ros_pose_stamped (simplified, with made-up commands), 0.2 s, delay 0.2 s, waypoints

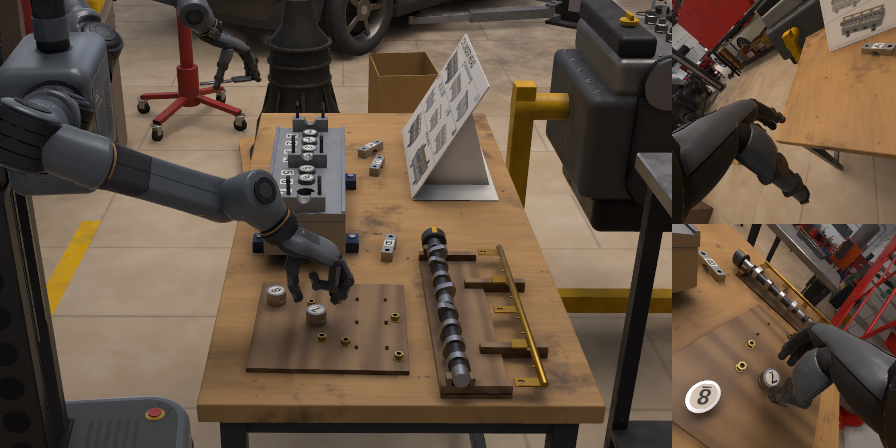R 510 -401 69, -1 0 -100, 100 0 -1, 44, tips 17 16 123, 26 77 124, 6 77 124, -13 40 67. L 378 539 144, -1 0 -100, -83 -56 0, 96, tips 17 13 122, 29 -106 123, 6 -107 125, -18 -107 121. Base. Camera 416 -1727 865, 9 89 -45, 100 -9 0
right_pose: {position: {x: 0.5102, y: -0.4015, z: 0.0686}, orientation: {x: -0.706, y: -0.708, z: 0.004, w: 0.005}}
right_gripper: {position: 0.0440}
right_thumb: {thumb_x: 0.0166, thumb_y: 0.0165, thumb_z: 0.1235}
right_index: {index_x: 0.0263, index_y: 0.0769, index_z: 0.1242}
right_middle: {middle_x: 0.0056, middle_y: 0.0771, middle_z: 0.1242}
right_ring: {ring_x: -0.0131, ring_y: 0.0403, ring_z: 0.0666}
left_pose: {position: {x: 0.3781, y: 0.5389, z: 0.1444}, orientation: {x: 0.883, y: -0.469, z: -0.003, w: 0.001}}
left_gripper: {position: 0.0960}
left_thumb: {thumb_x: 0.0169, thumb_y: 0.0127, thumb_z: 0.1219}
left_index: {index_x: 0.0291, index_y: -0.1060, index_z: 0.1235}
left_middle: {middle_x: 0.0056, middle_y: -0.1069, middle_z: 0.1246}
left_ring: {ring_x: -0.0180, ring_y: -0.1070, ring_z: 0.1210}
base: {forward: 0.0000, left: 0.0000, turn_left: 0.000}

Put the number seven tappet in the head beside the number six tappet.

right_pose: {position: {x: 0.5113, y: -0.4005, z: 0.0389}, orientation: {x: -0.706, y: -0.708, z: 0.004, w: 0.005}}
right_gripper: {position: 0.0445}
right_thumb: {thumb_x: 0.0165, thumb_y: 0.0162, thumb_z: 0.1235}
right_index: {index_x: 0.0266, index_y: 0.0767, index_z: 0.1242}
right_middle: {middle_x: 0.0056, middle_y: 0.0787, middle_z: 0.1242}
right_ring: {ring_x: -0.0133, ring_y: 0.0402, ring_z: 0.0657}
left_pose: {position: {x: 0.3792, y: 0.5379, z: 0.1452}, orientation: {x: 0.883, y: -0.469, z: -0.004, w: 0.001}}
base: {forward: 0.0005, left: 0.0000, turn_left: 0.000}
